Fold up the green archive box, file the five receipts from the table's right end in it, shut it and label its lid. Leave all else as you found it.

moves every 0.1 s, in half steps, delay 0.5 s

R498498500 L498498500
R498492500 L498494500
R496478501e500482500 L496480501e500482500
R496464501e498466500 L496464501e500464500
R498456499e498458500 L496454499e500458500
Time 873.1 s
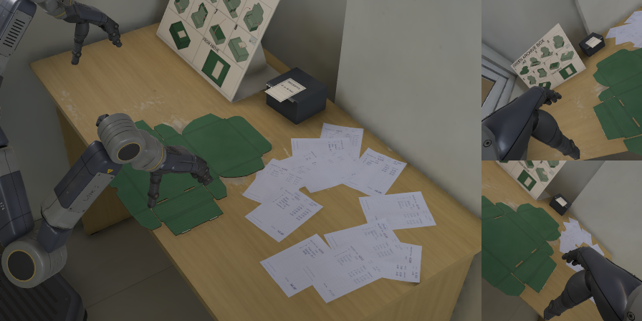C542 R466731488500600500574500568096t515488623i521606624m504606625r487607622l472604602e402736447 L414707580500600500426500432096t515512623i521394624m504394625r487393622l472396602e356710525

R498458499e498460500 L496458499e500460500
R498468500e497466503 L498468500e498468500
R498484500 L498486500e498484499
hold
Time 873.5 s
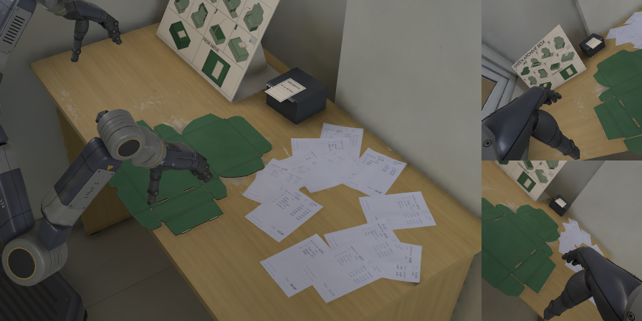C542 R466726488500600500574500568096t515488623i521606624m504606625r487607622l472604602e402732446 L414703580500600500426500432096t515512623i521394624m504394625r487393622l472396602e356706525

hold
hold
hold
R496498501
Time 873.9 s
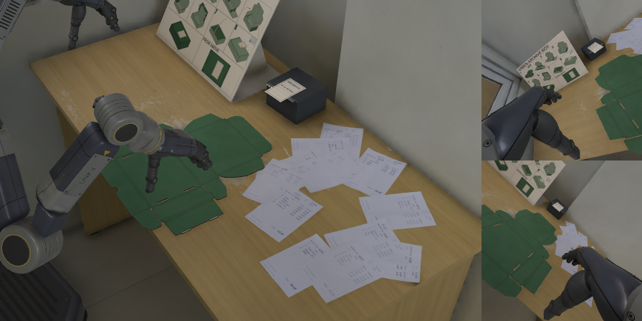C542 R466720488500600500574500568096t515488623i521606624m504606625r487607622l472604602e402725447 L414696580500600500426500432096t515512623i521394624m504394625r487393622l472396602e355699525

Ri499500500m500495500r500499500
Ri497500500m500471496r500482501l500495503
Ri495500500m501446477r501452490l503467506
Ri495500500m502447460r502437461l507440489
Rm502468455r502455449l507442460
Rm501489470r502481459l502469454
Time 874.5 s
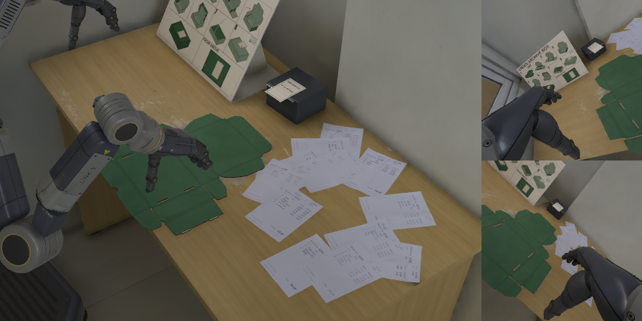C542 R466720488500600500574500568096t515488623i521606624m504606625r487607622l472604602e402725447 L414697580500600500426500432096t515512623i521394624m504394625r487393622l472396602e356699525

Rr501497482l501494468
Rr500500496l501501491
Rr500500495l501500496
hold
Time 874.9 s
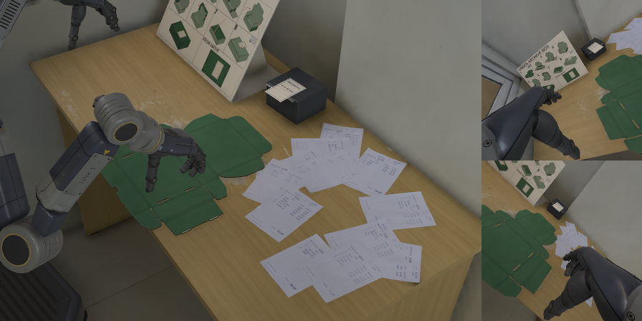C542 R466720488500600500574500568074t515488623i516605624m505549595r489548599l477556602e402725447 L414697580500600500426500432096t515512623i521394624m504394625r487393622l472396602e356699525

Rl500500498
hold
B499497499
B497488495
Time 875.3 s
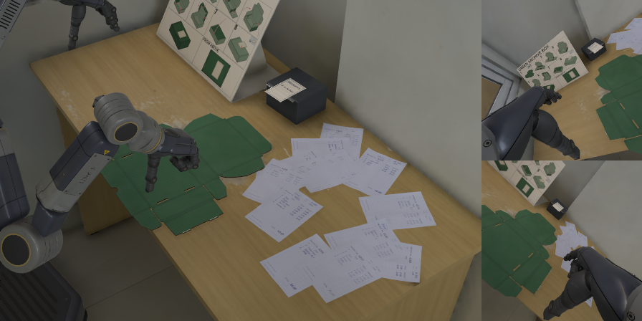C542 R466720488500600500574500568072t515488623i515605624m506544575r490540569l479539562e402725447 L414697580500600500426500432096t515512623i521394624m504394625r487393622l472396602e356699525

B494477490
B491466485
B488458482
B486451479
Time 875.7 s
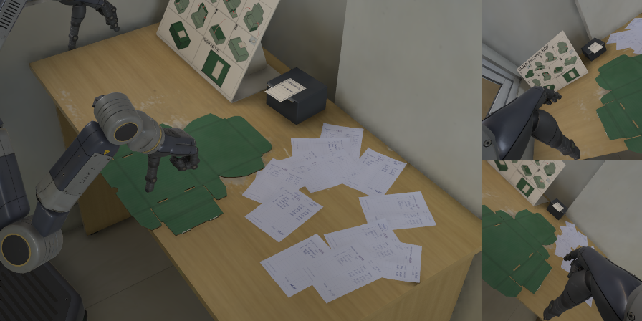C542 R466720487500600500574500568072t515488623i515605624m506544575r490540566l479539560e402725446 L414697580500600500426500432096t515512623i521394624m504394625r487393622l472396602e356699525

B485447477
B484445476
B484446477
B486449478
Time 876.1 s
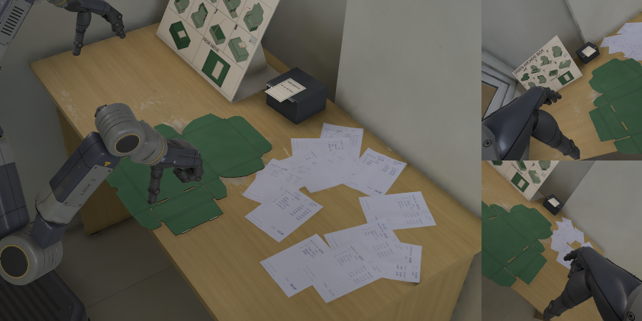C542 R470720472500600500576500565072t515488623i515605624m506544575r490540566l479539560e406725430 L422697566500600500424500435096t515512623i521394624m504394625r487393622l472396602e363699510

B488455480
B490462483
B492472488
B495483493
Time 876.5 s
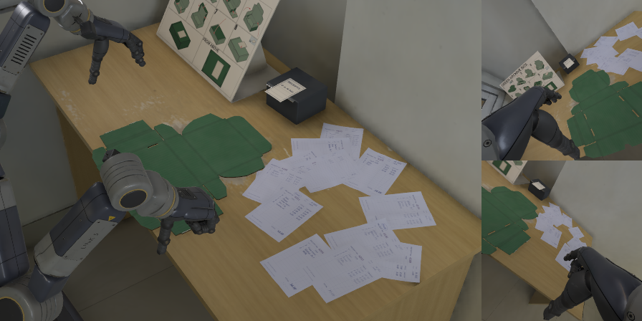C542 R477720439500600500580500559072t515488623i515605624m506544575r490540566l479539560e410725402 L436697536500600500420500441096t515512623i521394624m504394625r487393622l472396602e373699485

hold
hold
hold
hold
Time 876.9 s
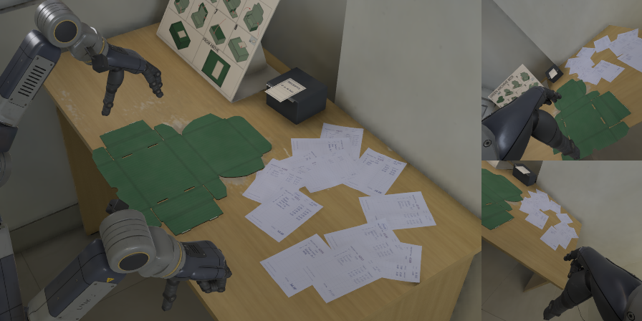C542 R482720412500600500584500555072t515488623i515605624m506544574r490540566l479539560e412725381 L446697512500600500416500445096t515512623i521394624m504394625r487393622l472396602e379699466

hold
hold
hold
hold
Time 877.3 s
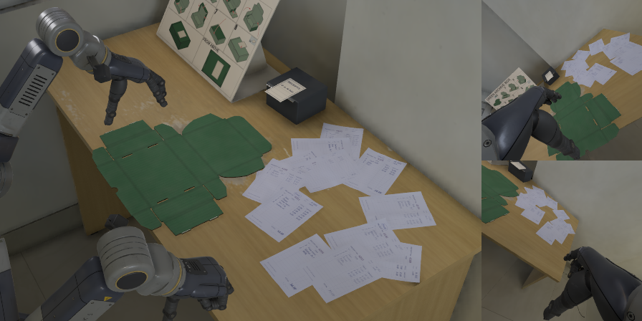C542 R482720410500600500584500554072t515488623i515605624m506544574r490540566l479539560e412725380 L447697510500600500416500446096t515512623i521394624m504394625r487393622l472396602e380699465

hold
hold
hold
hold
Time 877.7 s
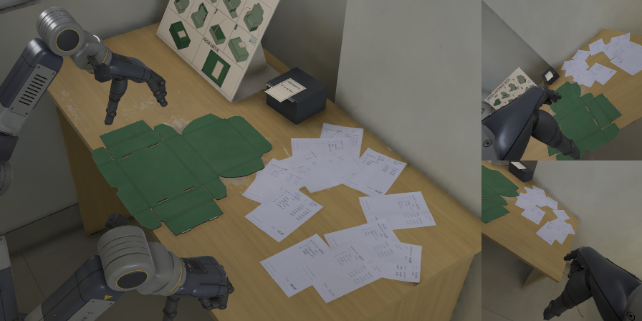C542 R482720409500600500584500554072t515488623i515605624m506544574r490540566l479539560e412725380 L447697509500600500416500446096t515512623i521394624m504394625r487393622l472396602e380699465

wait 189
L500496502
L505492505501504496500
L512486509503506493500e514506517
L519478512504510491500e521510526
L528472516505514488500e526510533
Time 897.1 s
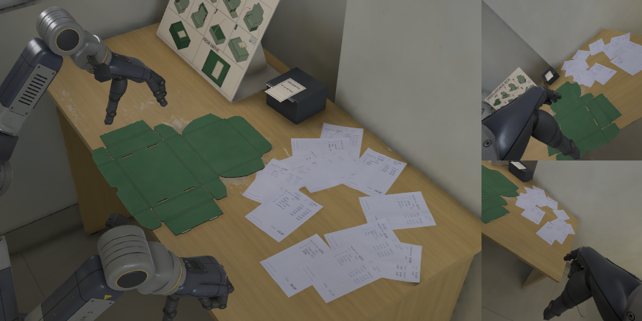C542 R482720409500600500584500554072t515488623i515605624m506544575r490540566l479539560e412725380 L447697509500600500416500446096t515512623i521394624m504394625r487393622l472396602e380699465

L533468519509516486500e531510542
L536466520511520485500e532512550
L538462522513522485500e535512560
L539464526515526486500e535514568
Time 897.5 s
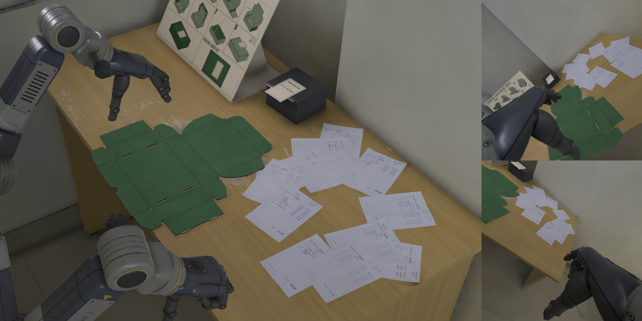C542 R482720409500600500584500554072t515488623i515605624m506544575r490540566l479539560e412725380 L450694511504600502414504450096t515512623i521394624m504394625r487393622l472396602e383700468

L539468526520530487500e532516577
L537472526522532489500e528518586
L535482525522532491500e524518591
L531494526523534494500e517518597
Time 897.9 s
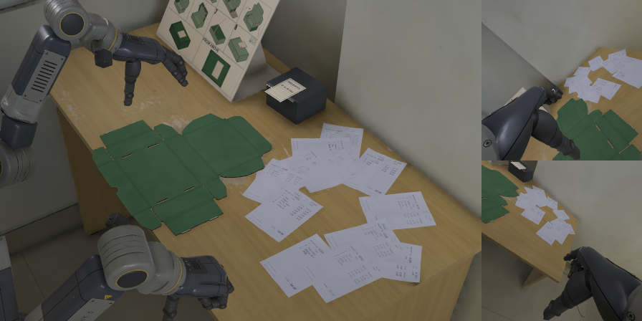C542 R482720409500600500584500554072t515488623i515605624m506544574r490540566l479539560e412725380 L459686515515598509408517464096t515512623i521394624m504394625r487393622l472396602e390702479

L525508527523538501500e510518602
L520522530522538505500e502516602
L514538532521538509500e492516607
L504554534518538514500e482518607
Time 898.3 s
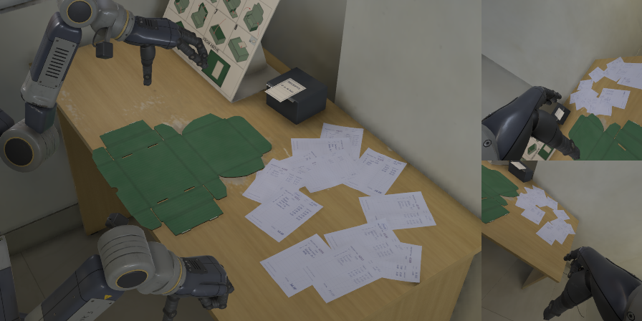C542 R482720409500600500584500554072t515488623i515605624m506544575r490540566l479539560e412725380 L469680521526594520405528490096t515512623i521394624m504394625r487393622l472396602e396706497

L494568536514536517500e471518603
L486576538508534519500e463516597
L477582540503534522500e458514590
L468586540499532523500e452512585
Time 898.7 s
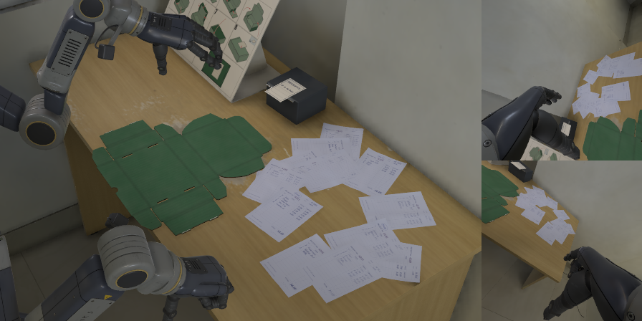C542 R482720409500600500584500554072t515488623i515605624m506544574r490540566l479539560e412725380 L474685528529591529405523523096t515512623i521394624m504394625r487393622l472396602e397709520

L460586540495528524500e448512576
L453582538491524523500e446510566
L451578534486520520500e446510558
L449570528484516518500e448508551
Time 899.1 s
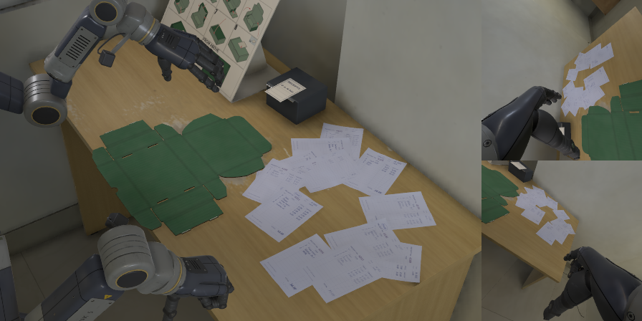C542 R482720409500600500584500554072t515488623i515605624m506544575r490540566l479539560e412725380 L472702536523593529413506548096t515512623i521394624m504394625r487393622l472396602e389713542

L448560525483514516500e452506542
L452552522485512514500e454506533
L457542518484508512500e461504528
L462534513486506510500e468502522
